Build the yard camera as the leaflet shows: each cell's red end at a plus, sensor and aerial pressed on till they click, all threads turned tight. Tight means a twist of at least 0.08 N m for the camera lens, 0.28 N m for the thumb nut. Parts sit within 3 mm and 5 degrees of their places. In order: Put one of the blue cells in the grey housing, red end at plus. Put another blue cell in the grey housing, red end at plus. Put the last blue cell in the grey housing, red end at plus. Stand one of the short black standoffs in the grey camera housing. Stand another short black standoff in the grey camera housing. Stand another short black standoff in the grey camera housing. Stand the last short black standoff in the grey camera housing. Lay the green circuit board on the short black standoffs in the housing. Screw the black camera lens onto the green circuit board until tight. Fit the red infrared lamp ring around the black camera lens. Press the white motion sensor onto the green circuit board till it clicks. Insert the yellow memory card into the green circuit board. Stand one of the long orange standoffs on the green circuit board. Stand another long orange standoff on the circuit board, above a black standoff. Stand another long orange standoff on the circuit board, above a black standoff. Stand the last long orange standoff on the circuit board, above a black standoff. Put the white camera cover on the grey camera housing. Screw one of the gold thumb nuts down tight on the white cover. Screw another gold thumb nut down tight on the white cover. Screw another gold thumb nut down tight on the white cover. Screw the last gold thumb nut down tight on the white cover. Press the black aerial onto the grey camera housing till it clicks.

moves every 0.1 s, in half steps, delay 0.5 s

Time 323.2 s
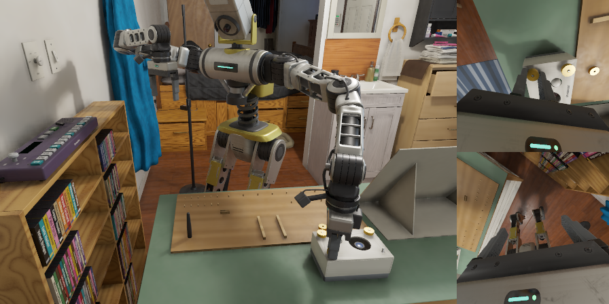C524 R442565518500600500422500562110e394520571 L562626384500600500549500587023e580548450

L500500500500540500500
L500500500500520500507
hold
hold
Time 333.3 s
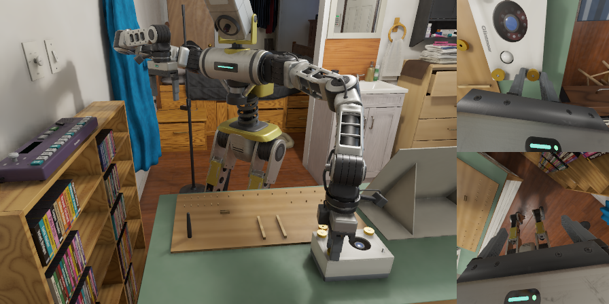C524 R442565518500600500422500562110e394520571 L562626384500600500497500400030e579547449

L500500500500508500500
L500500500500550500500
L500500500500594500500
L500500500500614500500e500498500
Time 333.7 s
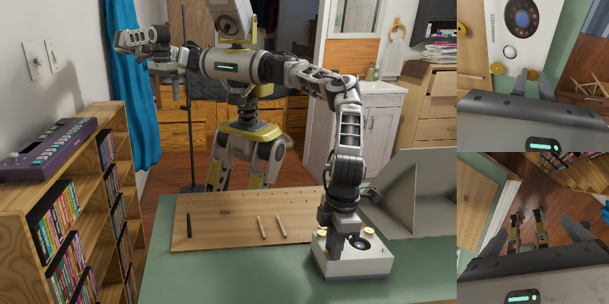C524 R442565518500600500422500562110e394520571 L562626384500600500506500400023e579547449

L500500500500618500500
L500500500500620500500
L500500500500620500500
L500500500500620500500
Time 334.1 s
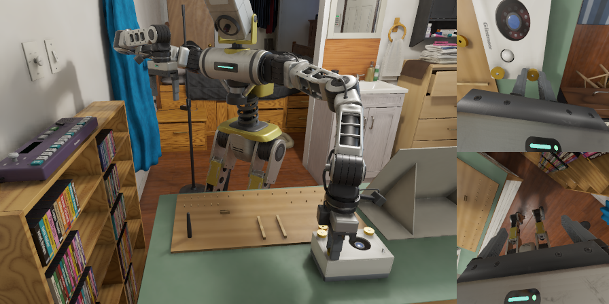C524 R442565518500600500422500562110e394520571 L562626384500600500471500404023e580547449

L500500500500620500500
L500500500500618500500
L500500500500618500500e500498500
L502500501500620500500
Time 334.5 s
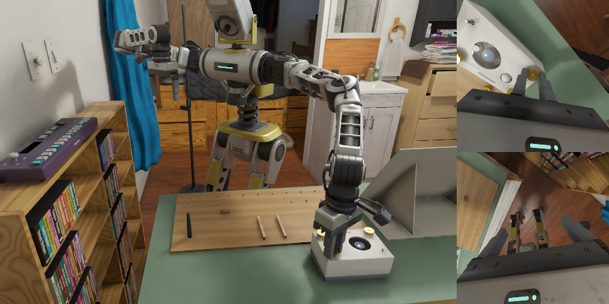C524 R442565518500600500422500562110e394520571 L562626383500600500408500462023e580547449

L502500501500620500490
L502500501500620500490
L500500500500620500490
L500504500500618500500
